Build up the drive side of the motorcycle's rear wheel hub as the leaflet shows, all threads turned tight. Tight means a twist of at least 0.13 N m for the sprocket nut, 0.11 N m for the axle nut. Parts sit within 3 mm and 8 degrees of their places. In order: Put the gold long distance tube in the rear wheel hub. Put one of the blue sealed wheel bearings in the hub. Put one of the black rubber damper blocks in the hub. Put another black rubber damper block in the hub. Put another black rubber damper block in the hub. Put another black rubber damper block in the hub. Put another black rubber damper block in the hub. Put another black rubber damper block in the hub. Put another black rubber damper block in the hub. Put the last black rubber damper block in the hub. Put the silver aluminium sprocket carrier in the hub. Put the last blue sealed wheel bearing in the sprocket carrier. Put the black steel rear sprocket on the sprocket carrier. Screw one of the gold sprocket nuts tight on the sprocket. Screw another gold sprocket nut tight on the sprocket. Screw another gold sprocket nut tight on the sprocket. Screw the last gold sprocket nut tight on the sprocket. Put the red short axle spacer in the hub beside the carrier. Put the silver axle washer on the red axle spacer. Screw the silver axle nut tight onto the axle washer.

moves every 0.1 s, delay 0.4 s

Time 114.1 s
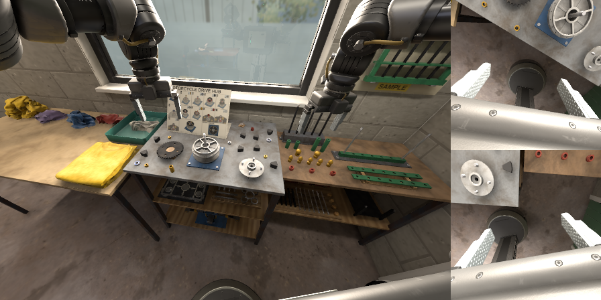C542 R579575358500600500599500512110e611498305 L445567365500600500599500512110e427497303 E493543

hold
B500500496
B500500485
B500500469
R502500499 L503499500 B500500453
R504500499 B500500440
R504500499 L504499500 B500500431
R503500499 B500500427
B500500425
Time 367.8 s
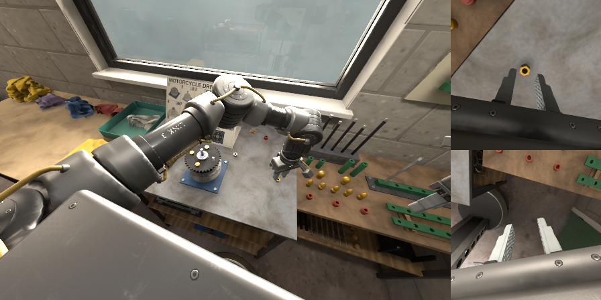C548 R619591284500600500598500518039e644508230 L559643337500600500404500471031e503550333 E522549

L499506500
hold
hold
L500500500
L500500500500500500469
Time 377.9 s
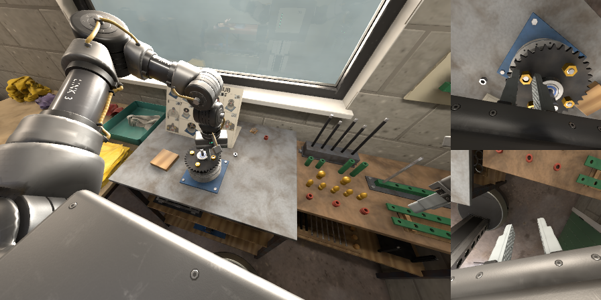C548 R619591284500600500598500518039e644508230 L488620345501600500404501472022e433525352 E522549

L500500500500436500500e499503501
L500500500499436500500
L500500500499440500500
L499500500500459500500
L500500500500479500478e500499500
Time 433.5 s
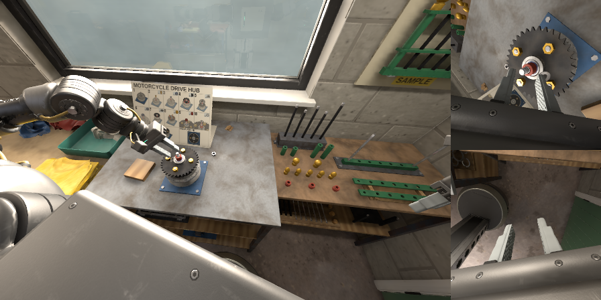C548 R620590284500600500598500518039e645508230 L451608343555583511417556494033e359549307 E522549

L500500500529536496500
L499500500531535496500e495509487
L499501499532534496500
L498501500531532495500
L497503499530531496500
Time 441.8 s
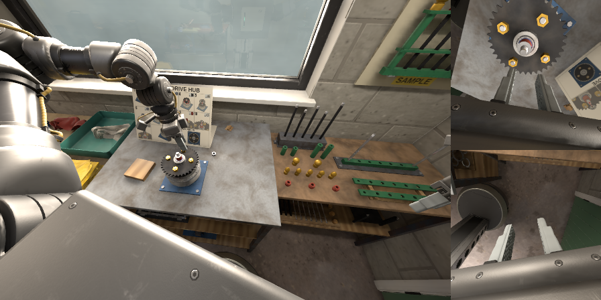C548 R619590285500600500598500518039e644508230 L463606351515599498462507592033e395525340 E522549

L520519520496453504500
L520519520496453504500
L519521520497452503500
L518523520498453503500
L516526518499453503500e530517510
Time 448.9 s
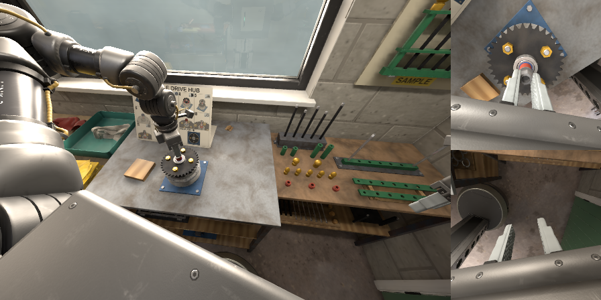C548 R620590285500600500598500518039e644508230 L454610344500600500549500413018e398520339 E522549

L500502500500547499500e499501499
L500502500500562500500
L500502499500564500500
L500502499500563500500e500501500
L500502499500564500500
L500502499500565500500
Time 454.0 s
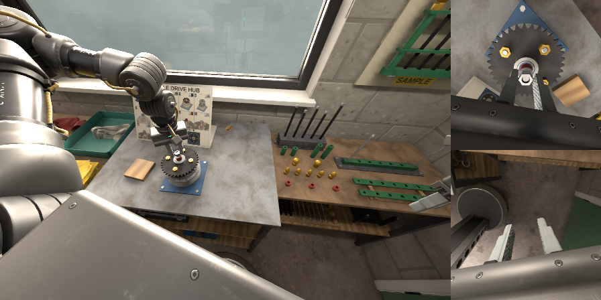C548 R620590284500600500598500518039e644508230 L454611344500600500422500438025e397521339 E522549

L500500500500436500500
L500500500500439500500e500500500
L500500500500458500500
L500500500500480500475
L500500500500494500500
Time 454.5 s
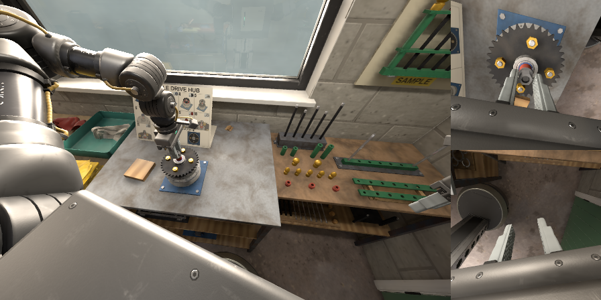C548 R620590284500600500598500518039e644508230 L454611344500600500508500400025e397521339 E522549

hold
hold
hold
hold
L500500500500525500500
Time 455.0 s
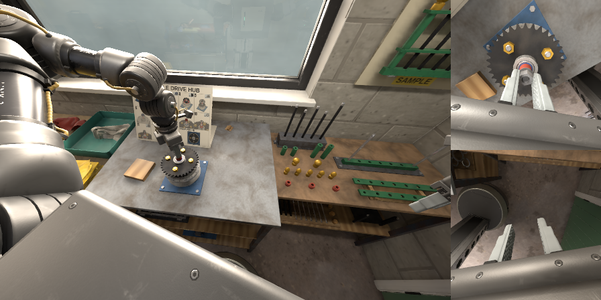C548 R620590284500600500598500518039e644508230 L454611344500600500555500417018e397520339 E522549

L500500500500549500500e499498499
L500500500500563500500
L500500500500563500500
L500500500500564500500e499500500
L500500500500564500500
L500500500500564500500
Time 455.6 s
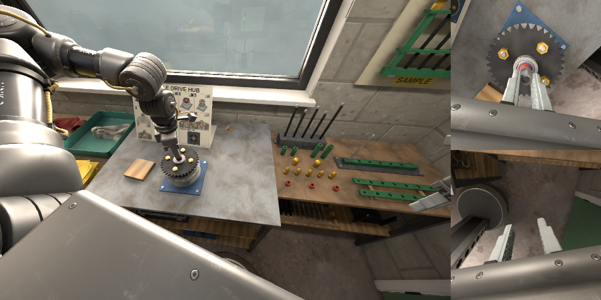C548 R620590284500600500598500518039e644508230 L454610344500600500507500400018e397520339 E522549

L500500500500565500500e500500500
L500500500500564500500
L500500500500563500500
L500500500500564500500e500500500
L500500500500564500500
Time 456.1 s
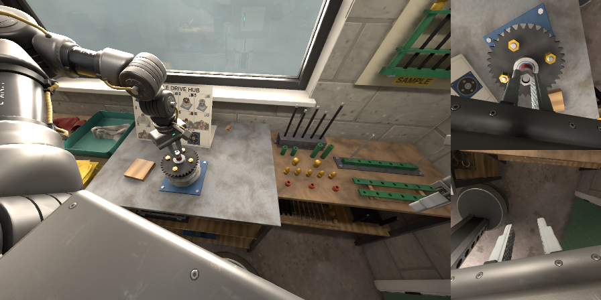C548 R620590284500600500598500518039e644508230 L454611344500600500410500457018e397521339 E522549

L500500500500565500500
L500500500500564500500e500500500
L500500500500564500500
L500500500501564500500
L500500500500565500500e500500500
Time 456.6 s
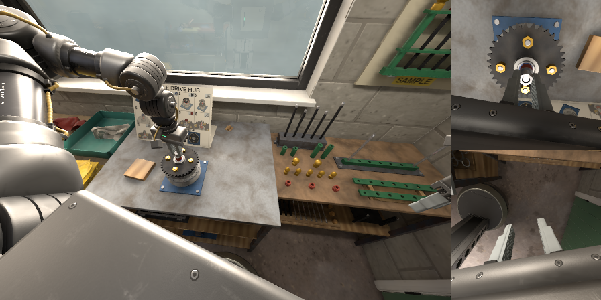C548 R620590284500600500598500518039e644508230 L454611344500600500420500560018e397521339 E522549

L500500500500565500500
L500500500500565500500
L500500500500564500500e500499500
L500500500500563500500
L500500500500565500500
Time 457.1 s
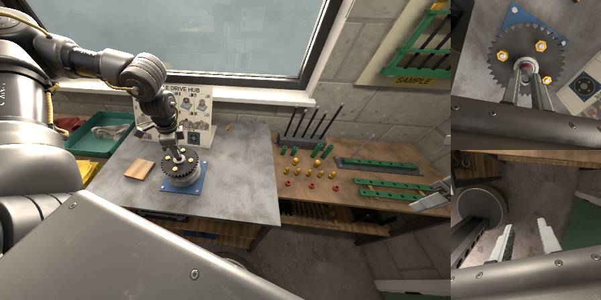C548 R620590284500600500598500518039e644508230 L454611344500600500505500600018e397521339 E522549

L500500500500565500500e499500500
L500500500500561500500
L500499500500542500500
L500499500500520500510
L500499500500506500507
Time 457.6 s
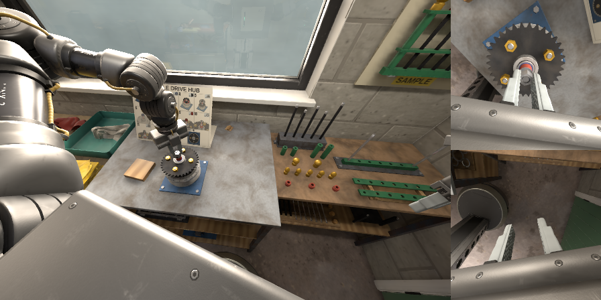C548 R620590284500600500598500518039e644508230 L454611344500600500591500542018e397521339 E522549

hold
hold
L500500500500496500500
L500500500500476500500
L500500500500453500500e500498499
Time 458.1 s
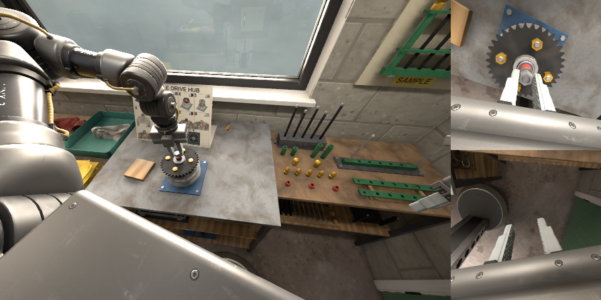C548 R620590284500600500598500518039e644508230 L454611344500600500600500505025e397521339 E522549

L500500499500439500500
L500500499500436500500
L500500499500436500500e500499500
L500500500500436500500
L500500501501436500500
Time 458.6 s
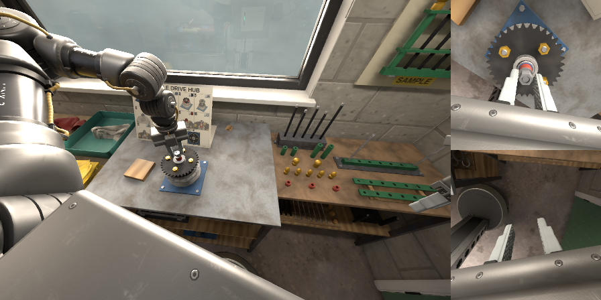C548 R620590284500600500598500518039e644508230 L454611344500600500584500554025e397521339 E522549

L500500500500436500500e499500500
L500500500500436500500
L500500500500436500500
L499500500500435500500e500499499
L500500500500437500500
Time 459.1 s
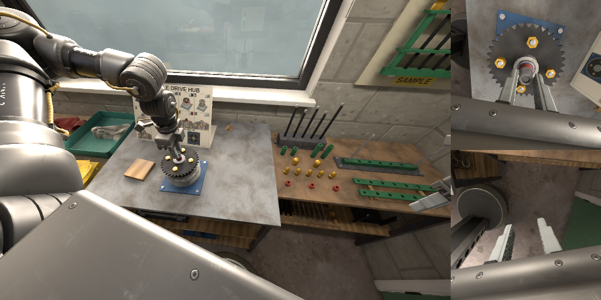C548 R620590284500600500598500518039e644508230 L454611344500600500493500600025e397521339 E522549

L500500500500437500500
L500500499500436500500e500499500
L500500500500435500500
L500499500500436500500
L500500500500436500500e501500500
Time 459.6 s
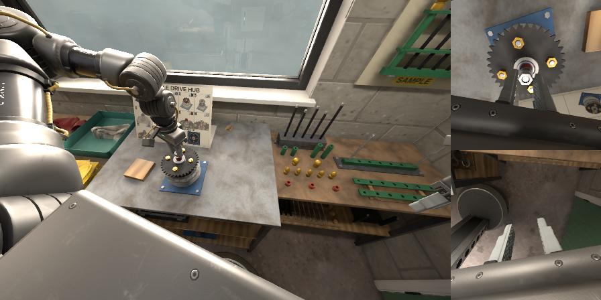C548 R620590284500600500598500518039e644508230 L454611344500600500409500541025e397521339 E522549

L500500500500436500500
L500500500500435500500
L500500499500436500500e501497499
L499500499500436500500
L500499500500436500500
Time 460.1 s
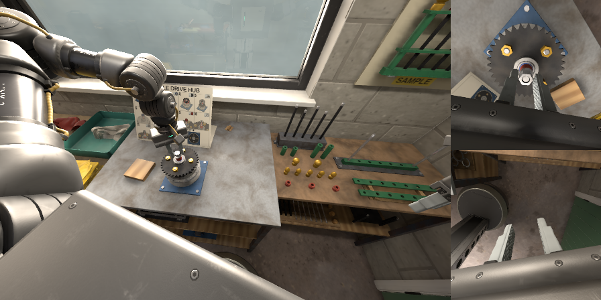C548 R620590284500600500598500518039e644508230 L454611344500600500422500437025e397521339 E522549

L500499500500437500500
L500500500500439500500e501498500
L500501500500458500500
L500500500500480500475
L500500500500494500500
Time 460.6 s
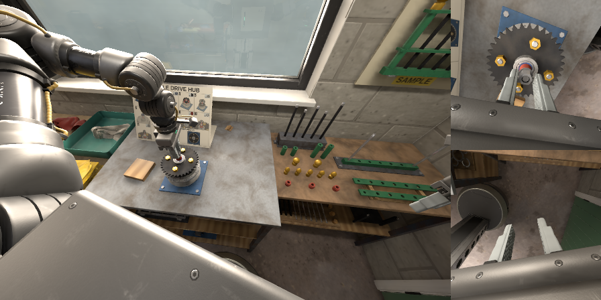C548 R620590285500600500598500518039e644508230 L454611344500600500518500402025e397521339 E522549

hold
hold
hold
hold
L500500500500524500500
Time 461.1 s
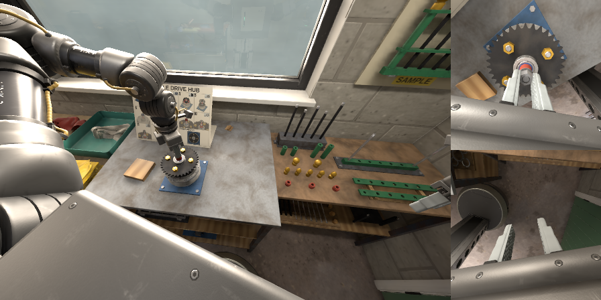C548 R620590285500600500598500518039e644508230 L454611344500600501554501416018e397520339 E522549

L500500500500548500500
L500500500500563500500e500500500
L500500500500563500500
L500500500500564500500
L500500500500564500500e500500500
L500500500500564500500
L500500500500564500500
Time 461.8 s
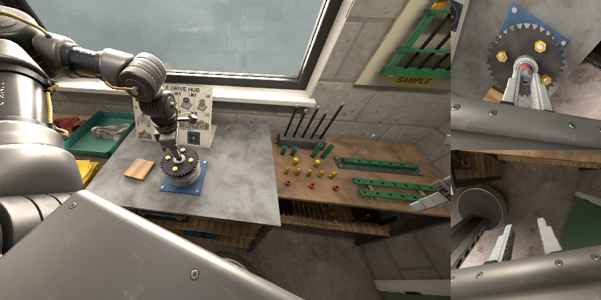C548 R620590284500600500598500518039e644508230 L454611344500600500495500400018e397520339 E522549

L500500500500564500500e501500500
L500500500500564500500
L500500500501563500500
L500500500501564500500e501500500
L500500500500564500500
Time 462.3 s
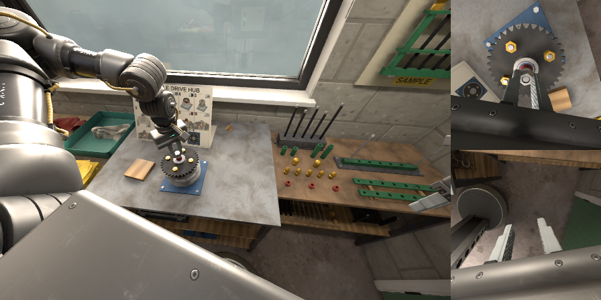C548 R620590284500600500598500518039e644508230 L454611344500600500409500458018e397521339 E522549

L500500500500564500500
L500500500500565500500e500500500
L500500500501564500500
L500500500501564500500
L500500500500564500500e500499500
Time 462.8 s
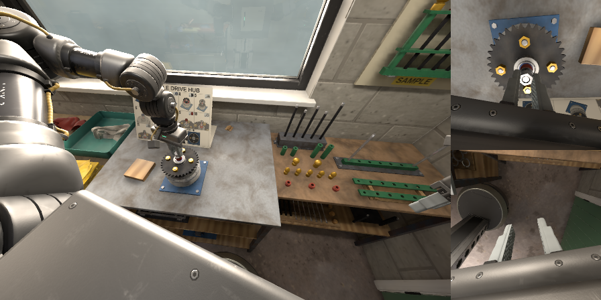C548 R620590285500600500598500518039e644508230 L454611344500600500420500560018e397522339 E522549

L500500500500564500500
L500500500500564500500
L500500500500564500500e500501500
L500500500500564500500
L500500500500564500500e500497499
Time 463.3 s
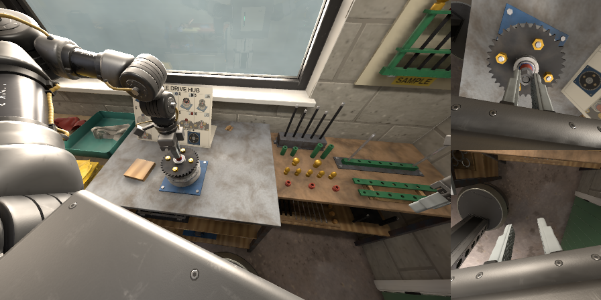C548 R620590284500600500598500518039e644508230 L454611344500600500516500599018e397521339 E522549

L500500500500561500500
L500500500500542500500
L500499500500520500510
L500499500500506500507
hold
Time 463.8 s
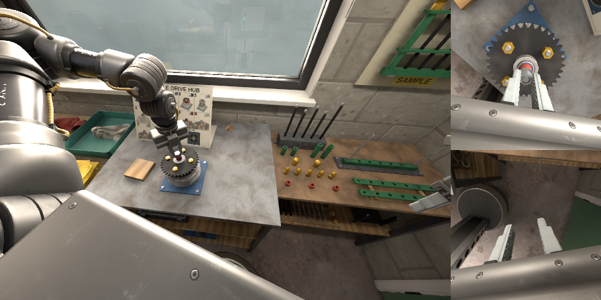C548 R620590284500600500598500518039e644508230 L454611344500600500595500533018e397521339 E522549

hold
L500500500500496500500
L500500500500476500500
L500500500500453500500
L500500500500439500500e500499500
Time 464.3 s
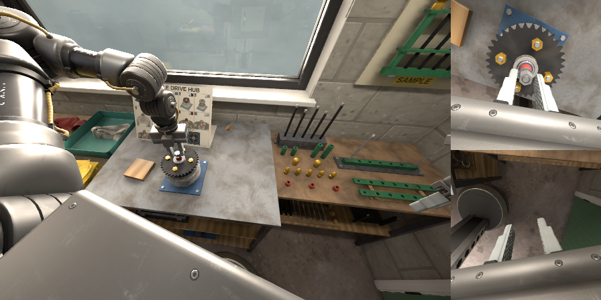C548 R620590284500600500598500518039e644508230 L454611344500600500600500505028e397521339 E522549

L500500499500436500500
L500500500500436500500
L499500500500436500500e500499499
L500500500500436500500
L500500500501436500500
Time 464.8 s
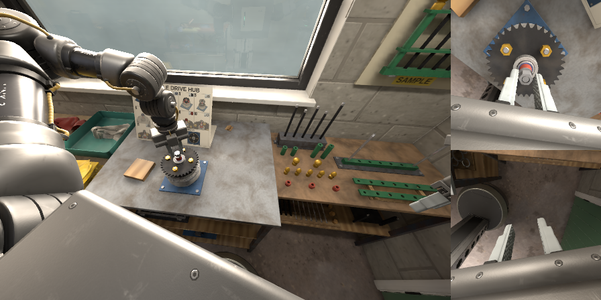C548 R620590284500600500598500518039e644508230 L454611344500600500571500570025e397521339 E522549

L500500499500437500500e500499500
L500500500500437500500
L500500500500437500500
L500500500500435500500e500501500
L500500500500435500500
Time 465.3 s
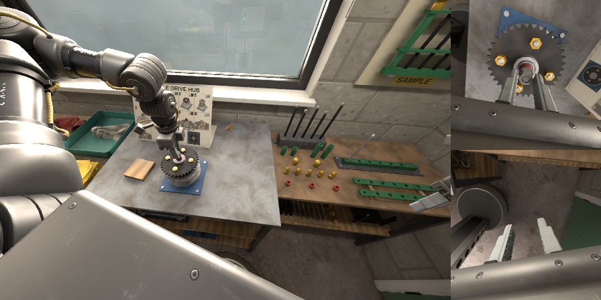C548 R620590284500600500598500518039e644508230 L454611344500600500481500598025e397521339 E522549

L500500500500436500500e501497499
L500500499500436500500
L500499499500437500500
L500499500500436500500e500499500
L500500500500436500500
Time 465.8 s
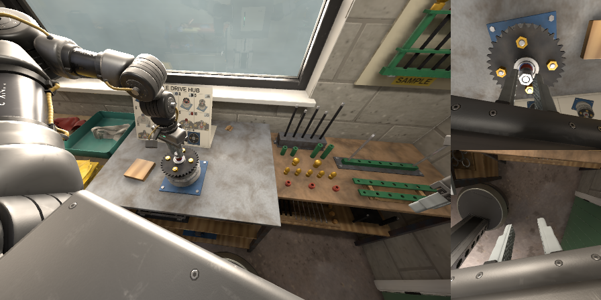C548 R620590284500600500598500518039e644508230 L454611344500600500402500518025e397521339 E522549

L500500500500435500500
L500500500500437500500e500499500
L499500500500436500500
L500500500500436500500
L500500499500436500500e501499500
